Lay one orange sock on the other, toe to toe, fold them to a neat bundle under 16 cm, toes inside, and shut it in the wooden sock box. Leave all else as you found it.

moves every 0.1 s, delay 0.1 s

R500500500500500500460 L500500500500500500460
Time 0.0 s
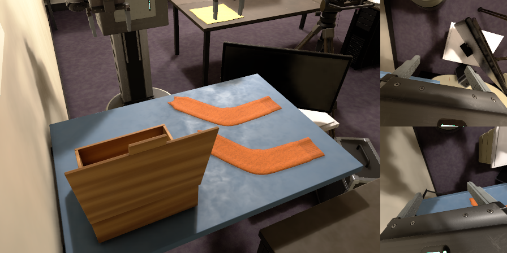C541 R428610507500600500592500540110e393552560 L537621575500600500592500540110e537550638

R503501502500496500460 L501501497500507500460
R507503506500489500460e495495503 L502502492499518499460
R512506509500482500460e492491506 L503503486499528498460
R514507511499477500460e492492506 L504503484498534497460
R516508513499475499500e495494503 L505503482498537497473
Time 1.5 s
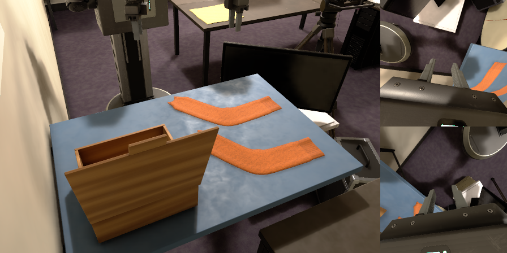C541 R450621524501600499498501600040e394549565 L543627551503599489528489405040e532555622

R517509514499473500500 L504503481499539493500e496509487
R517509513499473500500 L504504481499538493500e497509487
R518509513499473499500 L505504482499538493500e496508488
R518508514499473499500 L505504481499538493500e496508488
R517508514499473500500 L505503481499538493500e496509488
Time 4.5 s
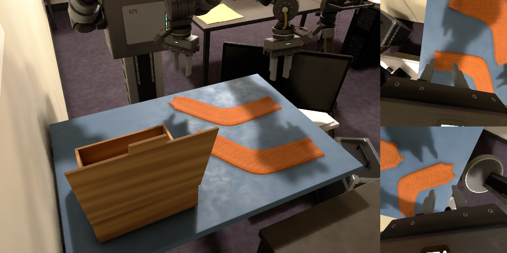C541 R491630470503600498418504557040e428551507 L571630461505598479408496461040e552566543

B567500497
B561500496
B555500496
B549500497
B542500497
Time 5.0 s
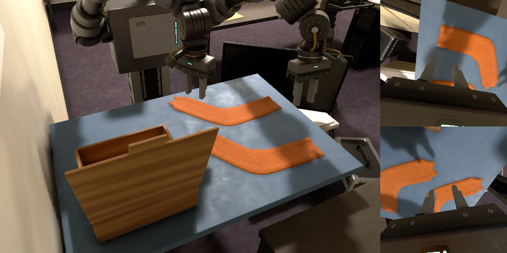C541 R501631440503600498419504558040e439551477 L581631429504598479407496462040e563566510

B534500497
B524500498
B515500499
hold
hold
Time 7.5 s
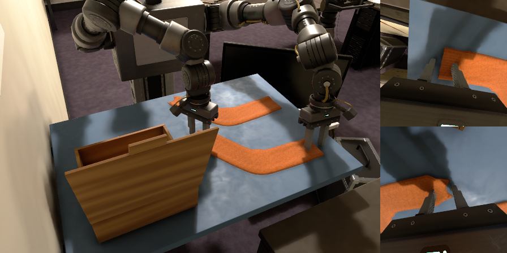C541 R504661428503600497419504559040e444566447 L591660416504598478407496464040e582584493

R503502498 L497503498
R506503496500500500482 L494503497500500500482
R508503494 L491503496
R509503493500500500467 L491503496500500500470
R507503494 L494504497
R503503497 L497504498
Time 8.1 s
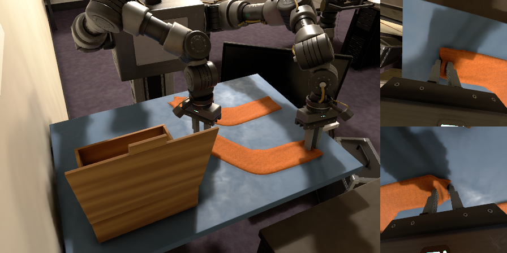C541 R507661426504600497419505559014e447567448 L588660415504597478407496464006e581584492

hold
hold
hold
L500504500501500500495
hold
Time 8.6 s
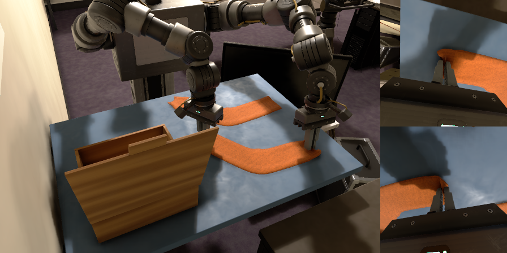C541 R507661426504600497419505559006e448567448 L588660415504597478407496464006e581584492

hold
L500504499
hold
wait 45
R499496501 L499497501
R496483503 L497484504
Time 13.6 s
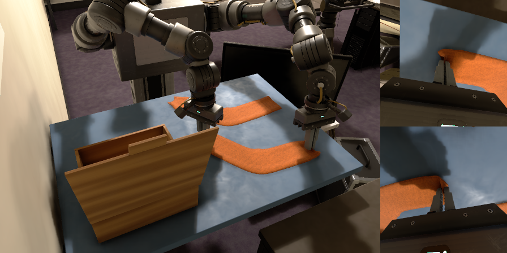C541 R507661426504600497419505559006e448567448 L587660415504597478407496464002e580584491

R494467505501500500495 L494468508
R491455508 L491455512
R490450510500500500500 L490450514
R490450509 L491450513
R492455508 L492455511
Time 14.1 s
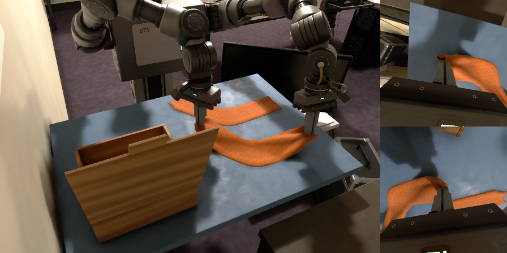C541 R504642429504600497419504559002e441555455 L584642419504597478407496464002e578572497

R493460506e492477520 L493460509
R495472505 L494472507e490480508
R497486502 L497486503e493488506
hold
hold
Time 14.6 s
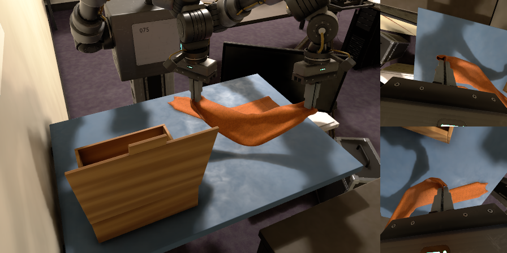C541 R501627432503600497419504559002e438548461 L581627423504597478407496464002e574564500

hold
R500500501
hold
hold
hold
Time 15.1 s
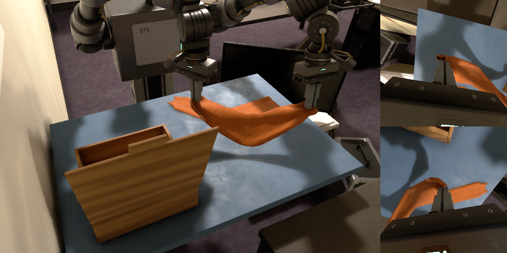C541 R501627432503600498419504559002e438548461 L581627423504598478407496464002e574564500

hold
hold
hold
hold
hold
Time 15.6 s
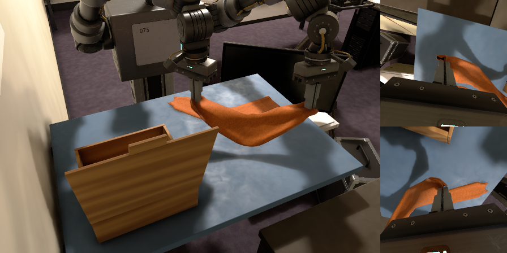C541 R501627431503600498419504559002e438548461 L581628423504598478407496464002e574564500

hold
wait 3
R490500509500498500500 L492500513500498500500
R479500519500496500500 L483499527500496500500e518489526
R469499528500494500500 L475498540499495500500e521485535
R466500533500494500500 L471499545500494500500e518486534
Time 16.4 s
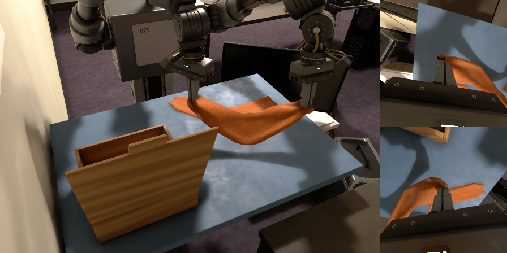C541 R496628436503600498417504556002e430545460 L577628429505597478408496460002e580560509

R471508533500495500500 L476508543500495500500e516490531
R481517532500496500500 L484517539501496501500e516495527
R492525530 L493526534
R499528529 L499530531501499501500
R501531529 L502532529
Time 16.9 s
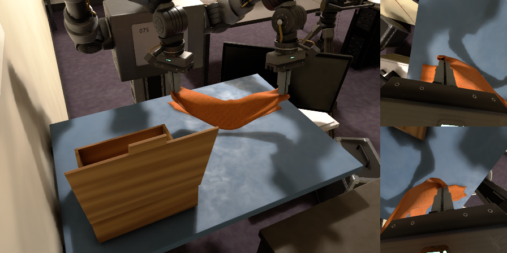C541 R486635452504600497414505550002e422545457 L568635449507597478411496454002e589560522

R501531528 L501531528
R501530527501500500500e517509495 L500529527
R501527525 L500528525
R500526523 L501526524
R500525522 L501525523
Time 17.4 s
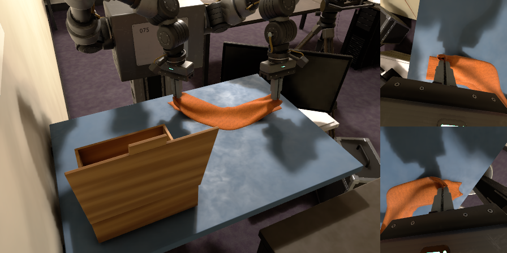C541 R486650466504600498414504550002e430550454 L569650463506597479411496454002e598568527

R501522520 L501523520
R501519517500500500514 L501519517500500500513
R500511511 L500511511
hold
hold
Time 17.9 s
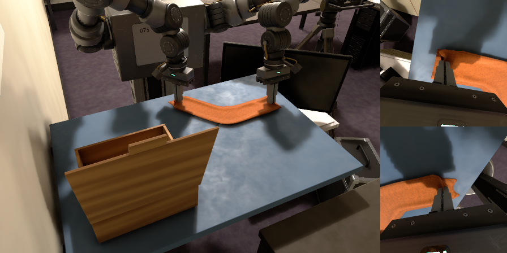C541 R487659474503600498414504551005e436553454 L569659471506597478411495454005e602572530

R498500500500500500510 L501499500501500500510
R493500503 L508500503
R487500508 L514500507
R483500510 L517500510
R483497510e490492504 L516496509
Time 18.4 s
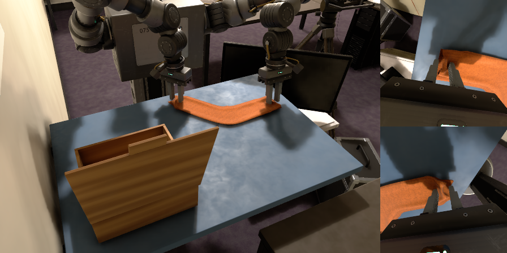C541 R484659475503600498414504551026e435553454 L572659472506598479411496454025e604573532

R489483506 L508481506
R496466501 L496466502500502499522
R500451492497501499500 L473462500502510498500
R501444485494502499500e469471526 L453470500505520497500
R503443477491504498500e472471531 L439485500506526496500
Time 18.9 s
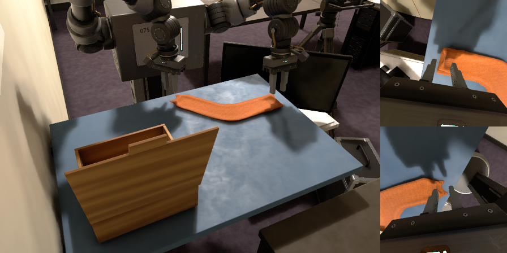C541 R480647476504600496414505551026e425545458 L572648475506598479409497459042e603569538

R505443471489505497500e477474533 L434496500507528496500
R505445468487506497500e482477533 L432502501507529497500
R505445466486506497500e487482531 L430503501507529497500
R505444466486506497500e492488522 L430503501507529497500e449482458
R505443465486506496500e497494513 L429503501507529497500e443485459
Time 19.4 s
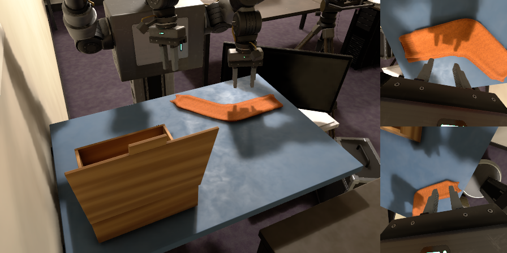C541 R482616461508596474420521556026e413532476 L536645475505599489401507511047e578554514

R505444465486506496500e501493515 L430503500507529497500e441489462
R505446466486506497500e505491523 L431505500506527497500e439494465
R505445467486506497500e508488532 L432506500504517499500e439498468
R505445468486506497500e510490534 L433508501502507500500e441502473
R505449470487505497500e512493529 L439509500e447504478
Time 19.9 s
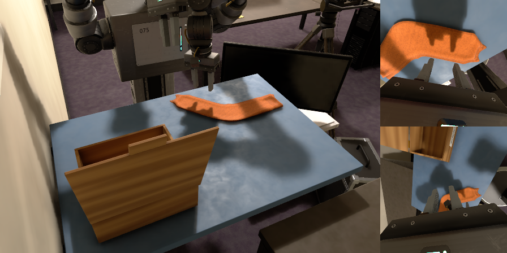C541 R484587444510588453428539557026e415527488 L502647475507600496414508550047e547551497

R504458474489504498500e513496521 L449509499
R502475483493503499500 L470505499499500501500
hold
hold
hold
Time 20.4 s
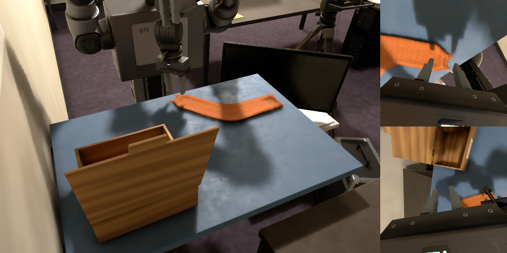C541 R485573435510581442432548555026e419526494 L484650475507600496414508551047e534552492

hold
hold
hold
hold
hold
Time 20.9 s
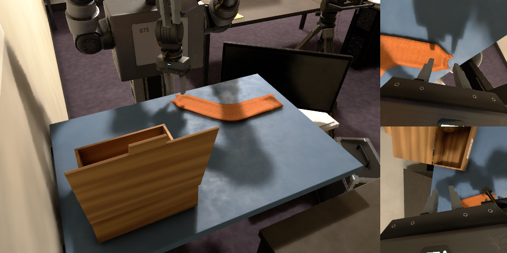C541 R485573435510581442432548555026e419526494 L484650475507600496414508550047e535552492

L504514506500499500500
L507528510500498500500
R500501499 L506530509
L504521504
R500500500 L504511499
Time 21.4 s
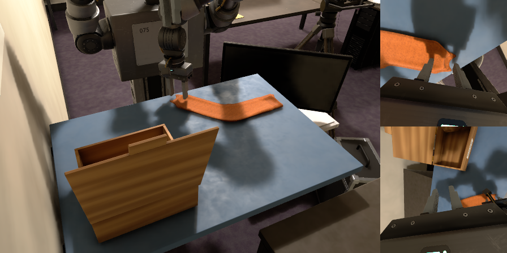C541 R486573435509581442432548555026e419526493 L487659478507600496413508549047e535558487

L507504497500500500479
L511502494
L513502493500500499460
L510502494500500500500
L504502497500500500480
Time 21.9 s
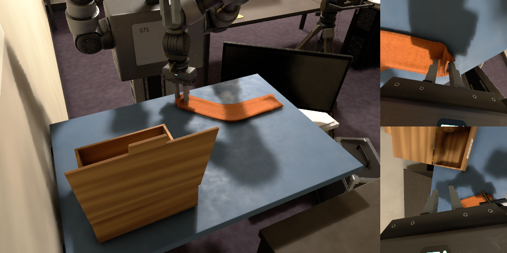C541 R486573435510581442432548555026e419526493 L491661476507600496413508549013e539559487

hold
L500503500
hold
hold
hold
hold
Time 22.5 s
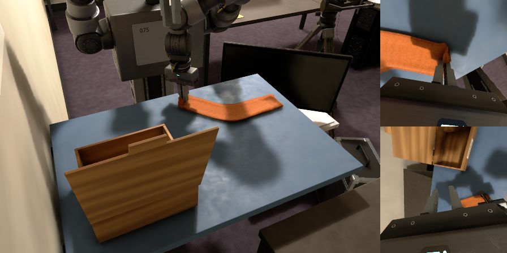C541 R485573435510581442432548555026e419526493 L491660475507600496413508549005e539559488

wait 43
L501502500
L505495499
L510487498
L513481498
L514479498
L513479498e513486517
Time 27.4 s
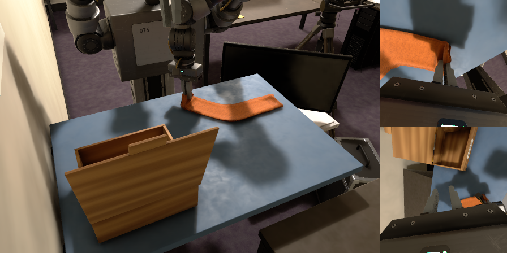C541 R486573435510581442432548555026e419526493 L495655475507600496413508549005e543557490

L512481498
L508488498
L503495499
hold
hold
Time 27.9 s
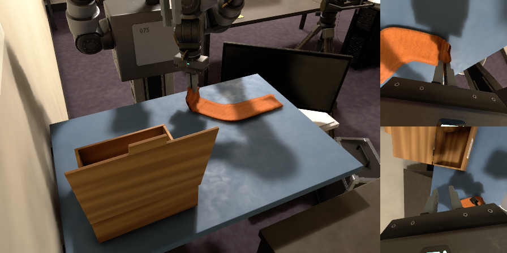C541 R486573435510581442432548555026e419526494 L499649474507600496413508549005e548552496

hold
hold
L507495499500494501500
L515490498501489501500
L522485497501484502500
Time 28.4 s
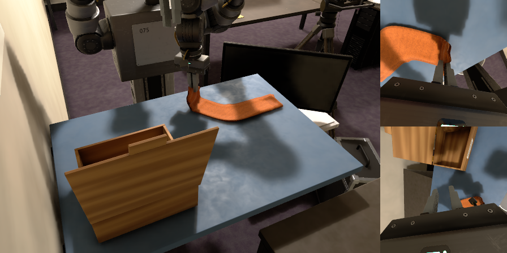C541 R485573435510581442432548555026e419526494 L502647474506600497410507543005e551551498

L525483496501482502500
L526484496500480502500
L528487496501480501500
L533491495501480501500
L538494494500481502500e529503517
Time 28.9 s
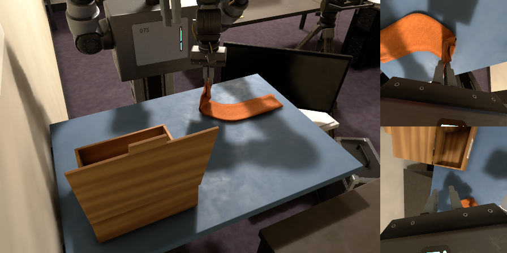C541 R485573435510581442432548555026e419526494 L514640472504600500401504514005e561551504

L543499494499480502500e531505518
L543502494500481502500
L542508494500482502500
L539513494500485501500
L535518494500491500500
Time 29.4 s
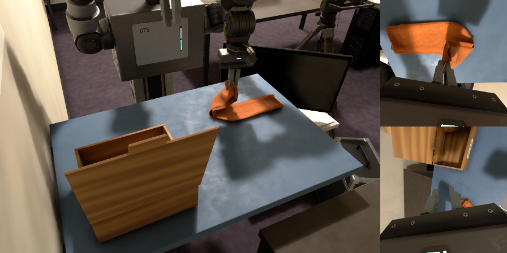C541 R486573435510581442432548555026e419526493 L537642468500600500402500479005e579556513

L531521495500496500500
L528525496
L525527496
L522525497e511514499
L518520497499500499513
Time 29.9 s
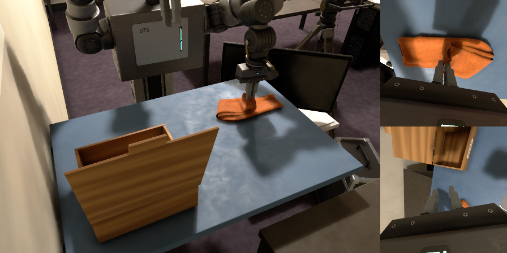C541 R486573435510581442432548555026e419526493 L550653466499600500403499476005e587564513

L511511499
L504504499500500500500
L500500500
L500499500500500500510
L507495502
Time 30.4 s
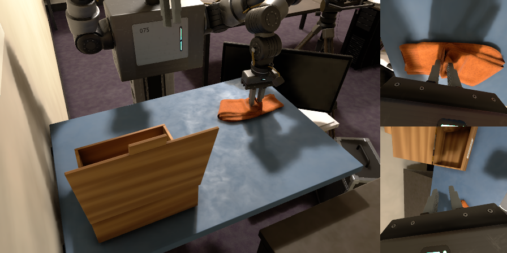C541 R486573435510581442432548555026e419526494 L554657466500600500403500476025e589567513

L516490504
L521487506
L521488506500499500520
L519491508500496501500
L518494511499492502500
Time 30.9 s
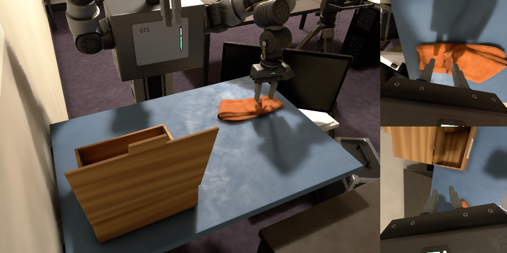C541 R486573435510581442432548555026e419526494 L563652469499600500403499474048e594566521

L519494514499488503500
L522493516498487504500
L520494516499487504500
L517496513499489503500
L509498508e506501514
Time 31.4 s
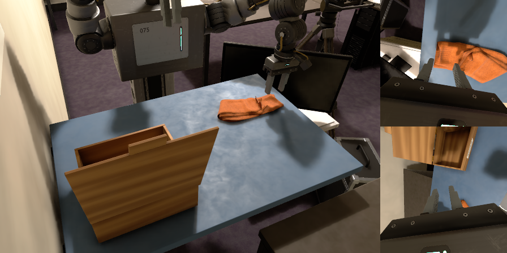C541 R486573435510581442432548555026e419526493 L572649475494600497411493456048e601569532

L503499503500498501500
hold
hold
hold
hold
L500502500
